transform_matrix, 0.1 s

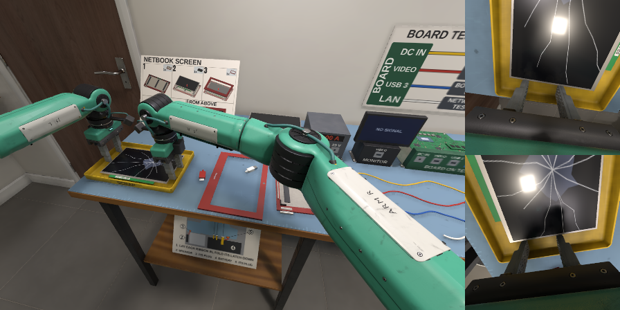R 627 190 871, -1 -7 -100, 98 -20 0, 47. L 710 431 872, 2 7 -100, -98 20 0, 47. Base. Head 0 38. Camera 143 4 1312, 79 1 -61, 1 -100 0
right matrix: 0.198 0.980 -0.013 0.627 0.978 -0.198 -0.068 0.190 -0.070 0.001 -0.998 0.871; gripper: 0.047
left matrix: -0.196 -0.980 0.016 0.710 -0.978 0.197 0.072 0.431 -0.074 -0.001 -0.997 0.872; gripper: 0.047
base: 0.000 0.000 0.000
head: 0.009 0.657

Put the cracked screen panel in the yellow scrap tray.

right matrix: 0.199 0.980 -0.007 0.628 0.979 -0.199 -0.046 0.194 -0.047 0.002 -0.999 0.868
left matrix: -0.201 -0.979 0.011 0.710 -0.978 0.202 0.052 0.425 -0.053 -0.001 -0.999 0.868
